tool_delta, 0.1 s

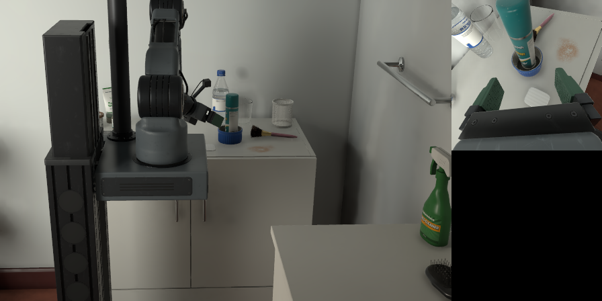R -44 657 2081, 65 53 55, 64 0 -77, 94. Camera 728, 1 35 94, 100 -2 0

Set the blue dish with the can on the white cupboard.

done
